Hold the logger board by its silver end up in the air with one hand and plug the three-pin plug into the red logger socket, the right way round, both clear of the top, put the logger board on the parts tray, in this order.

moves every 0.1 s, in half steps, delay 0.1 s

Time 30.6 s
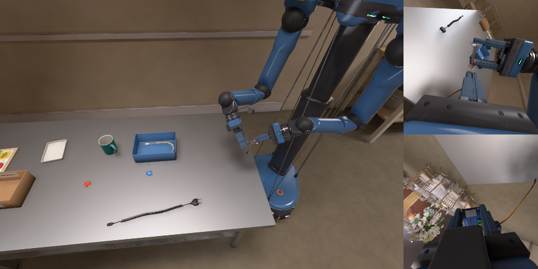C548 R549677395537565433527561574043e586661484 L562679406410544498466434567000e692664427

L497496493498498499500
L497496493
L498496496
hold
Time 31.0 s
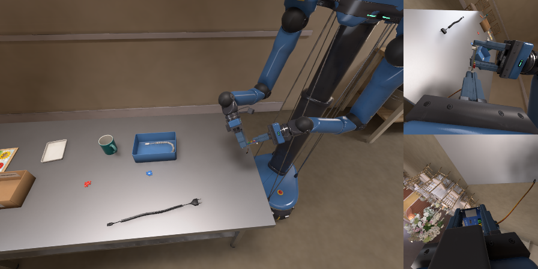C548 R549677395537565433527561574043e586661484 L562678404410544496465435567000e691664427

hold
hold
hold
hold
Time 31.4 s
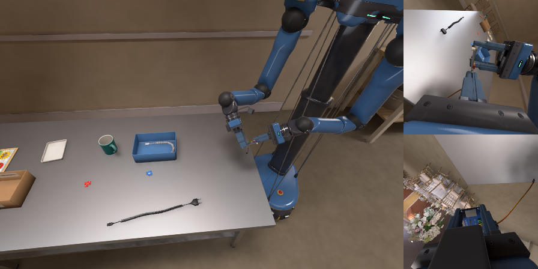C548 R549677395537565433527561574043e586661484 L562678404410544496465435567000e691664427

hold
hold
L499498497498500499500
L499496494
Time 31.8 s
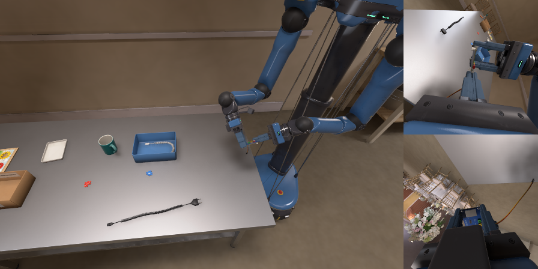C548 R549677395537565433527561574043e586661484 L562678404410544496465435567000e691664427

L497492493
R502500501500500500500 L497492493500502500500
L496490491
R501502503 L497490489
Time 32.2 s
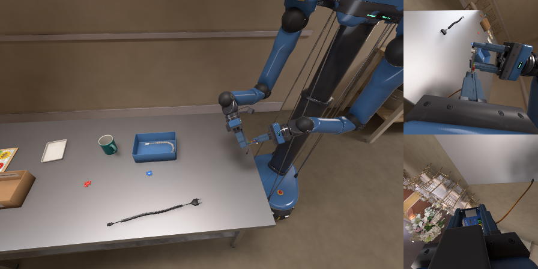C548 R549676394537564433528561574043e586661484 L561677403411545497465435568000e689665426

L496490488497500501500
L496488488497500501500
L496488488
L494486487499500502500
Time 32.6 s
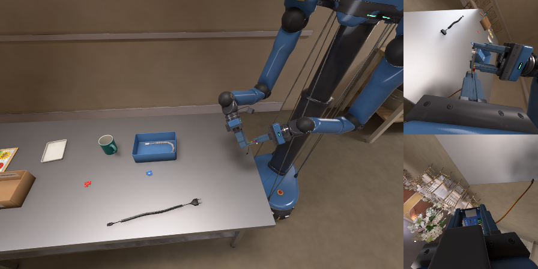C548 R549676394536563432529562573043e586661484 L561676402411546498466436569000e688665426

L495486485
L495486485
L494486487
hold
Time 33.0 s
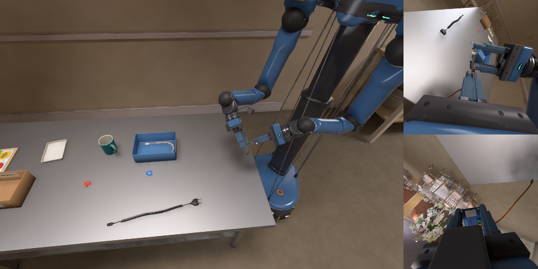C548 R548676394536563431530562573043e586661484 L561676401412547500466436569000e687665426

hold
hold
hold
L498494496
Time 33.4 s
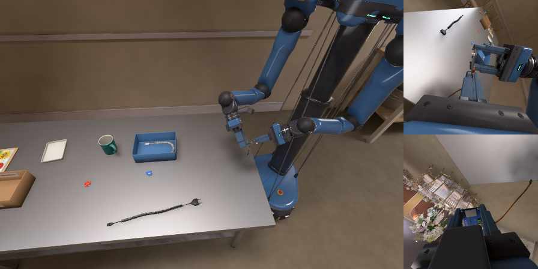C548 R548676394536563431530562573043e586661484 L561676401412547500466436569000e687665426

L501500503498496503500
L502502508500494504500
L502504508
L502506508501496503500
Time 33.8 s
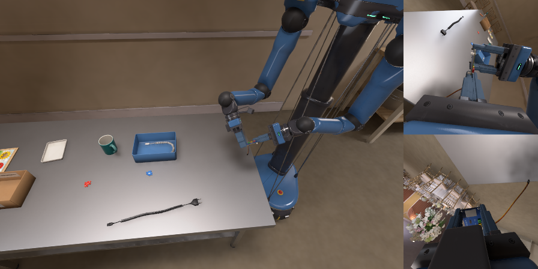C548 R549677395537564433528561574043e586661484 L561676403411545498466436568000e689665426

L504506509501496503500
L503504507
hold
hold
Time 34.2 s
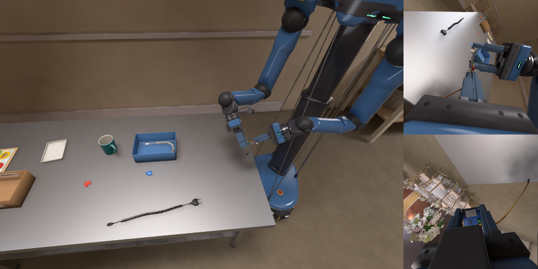C548 R549677395537565433527561574043e586661484 L561677404410544496465435567000e690665427

hold
hold
hold
hold
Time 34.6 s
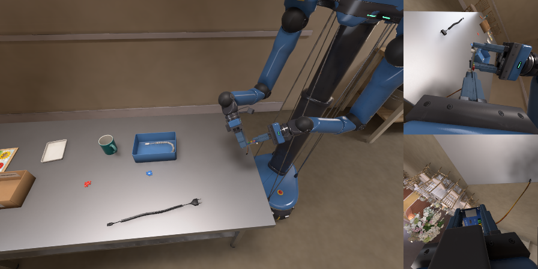C548 R549677395537565433527561574043e586661484 L561678404410544496465435567000e691665427

hold
hold
L500500500500500500520
hold
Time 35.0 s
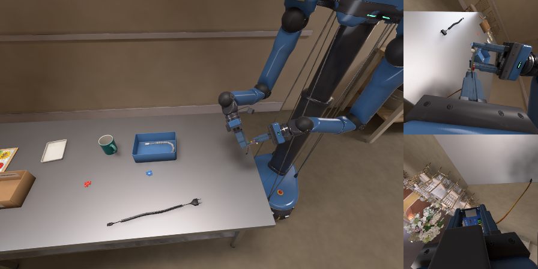C548 R549677395537565433527561574043e586661484 L561678404410544496465435567000e690665427

hold
hold
hold
R502500501
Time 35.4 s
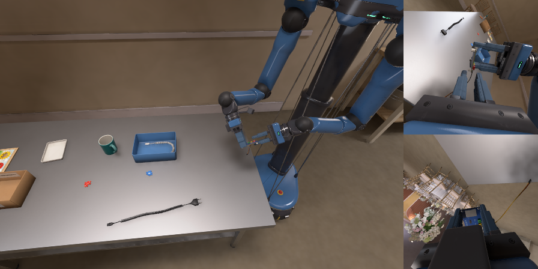C548 R549677395537564433527561574043e586661484 L561678404410544496465435567020e691665427

L502498501
L517492503
L536486503
L546488494502496497500
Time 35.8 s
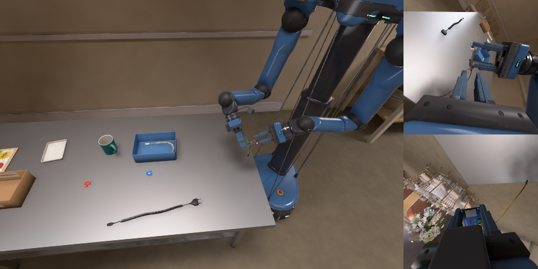C548 R549677395537564433527561574043e586661484 L565676404410544496465435567020e694664428

R501498503499500502500 L547490482501492494500
R494492510497494524500 L547492466503488492500
R484486518494486548500 L550496451505484489500
R480482525495480558500 L551498437505480484500
